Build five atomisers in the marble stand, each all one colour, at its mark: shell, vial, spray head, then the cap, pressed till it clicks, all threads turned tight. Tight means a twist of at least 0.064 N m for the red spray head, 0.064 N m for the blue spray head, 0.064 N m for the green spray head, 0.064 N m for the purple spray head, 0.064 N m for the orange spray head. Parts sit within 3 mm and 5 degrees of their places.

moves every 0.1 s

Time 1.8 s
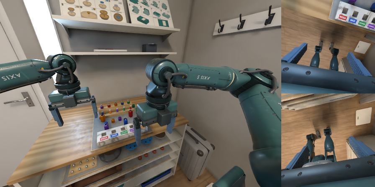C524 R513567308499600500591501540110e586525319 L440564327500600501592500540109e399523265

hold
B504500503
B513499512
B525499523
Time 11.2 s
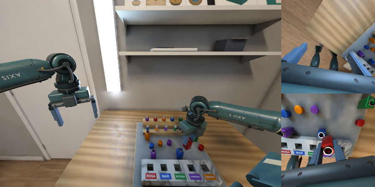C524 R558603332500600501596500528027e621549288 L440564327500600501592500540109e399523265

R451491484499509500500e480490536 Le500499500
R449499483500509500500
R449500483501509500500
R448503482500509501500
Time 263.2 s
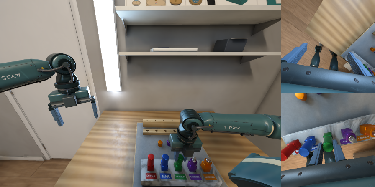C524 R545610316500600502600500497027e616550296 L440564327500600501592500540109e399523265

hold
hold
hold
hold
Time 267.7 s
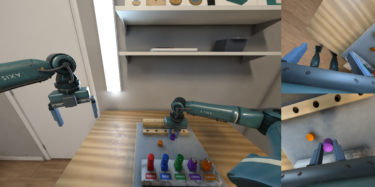C524 R549612348500600501600500497027e610552304 L440564327500600501592500540109e399523265

R513475466
R514482462
R515487460
R515493460
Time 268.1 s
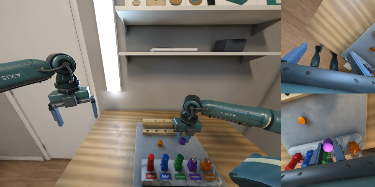C524 R555603332500600501600500497027e619549292 L440564327500600501592500540109e399523265

R514497461
R512499467
R509500476
R505500486
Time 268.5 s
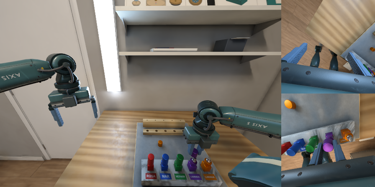C524 R560602317500600501600500497027e624546278 L440564327500600501592500540109e399523265

R502500494
hold
hold
R500503501
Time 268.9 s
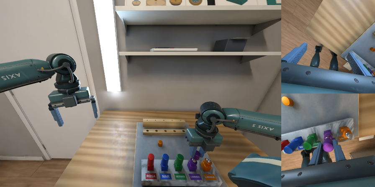C524 R561602316500600501600500497027e625546277 L440564327500600501592500540109e399523265

R500506501
R500510501
R500512500
R500511500
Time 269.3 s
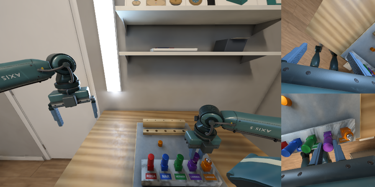C524 R561606316500600501600500497027e625546277 L440564327500600501592500540109e399523265

R500509500
R500507501
R500506500
R500505500
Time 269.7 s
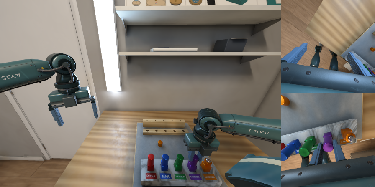C524 R561609316501600501600500497027e625546278 L440564327500600501592500540109e399523265

R500507500
R500509500
R500511500
hold
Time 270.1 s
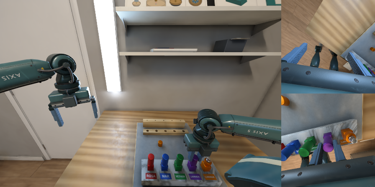C524 R561610317501600501600499497028e625546278 L440564327500600501592500540109e399523265

hold
R500503500
R500500500
Re501504500
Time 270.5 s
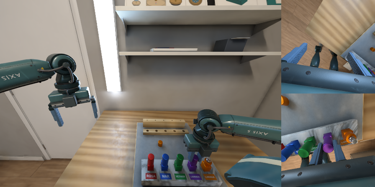C524 R561610316501600501600499497027e624546278 L440564327500600501592500540109e399523265

hold
hold
hold
R500500500500500500515
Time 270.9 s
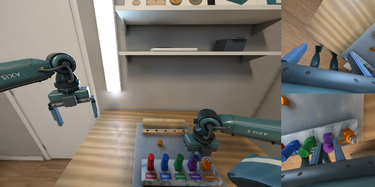C524 R561610316501600501600499497027e624547278 L440564327500600501592500540109e399523265

hold
hold
hold
R500498500
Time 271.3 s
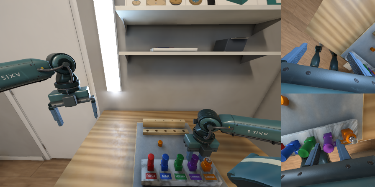C524 R561610316501600501600499498042e624547278 L440564327500600501592500540109e399523265

R500489500
R499479502
R492474511
R484475522
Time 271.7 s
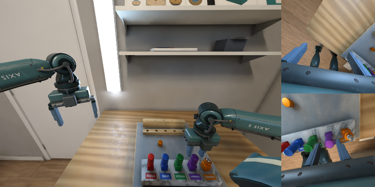C524 R559602318500600501600500497042e624547280 L440564327500600501592500540109e399523265

R476485530
R472496535
R472503537
R472507536
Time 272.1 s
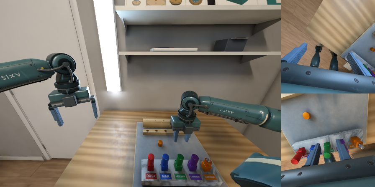C524 R548599333500600500600500497042e614550299 L440564327500600501592500540109e399523265

R472513535e474504533
R474519533
R477526529
R481533524
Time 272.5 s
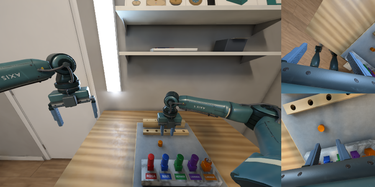C524 R538605346500600500600500497042e602553312 L440564327500600501592500540109e399523265

R487537518
R492538511
R497530505
R499521502500500501500
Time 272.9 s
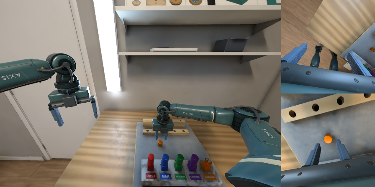C524 R532622353500600500600500497042e596558316 L440564327500600501592500540109e399523264

R500511500
R500504500
hold
hold
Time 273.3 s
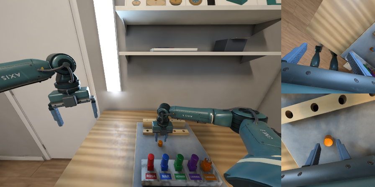C524 R532625353500600500600500497042e596559316 L440564327500600501592500540109e399523265

R501508500
R501515499
R500516499
R500513500
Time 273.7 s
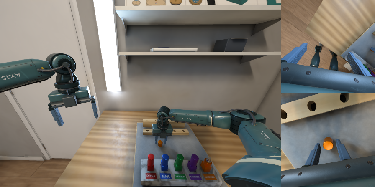C524 R532631353500600500600500497042e596561316 L440564327500600501592500540109e399523265

R500508500
hold
hold
R500500500500500500460
R500500500500500500460
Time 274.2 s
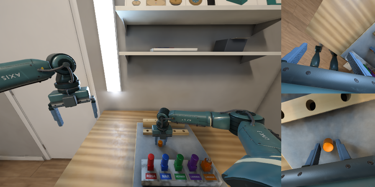C524 R532632353500600500600500497039e596561316 L440564327500600501592500540109e399523265

R500500500500500500461
hold
hold
hold
R500498500
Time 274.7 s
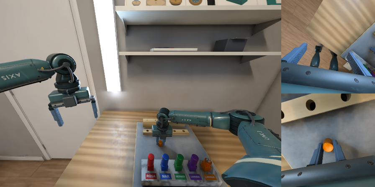C524 R532632353500600500600500497027e596561316 L440564327500600501592500540109e399523265

R501488500
R502476499
R506464495
R512457490
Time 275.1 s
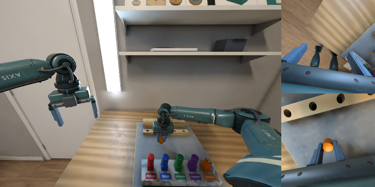C524 R533625353500600500600500497027e598558315 L440564327500600501592500540109e399523265

R520457483
R526463478
R531471474
R534478472
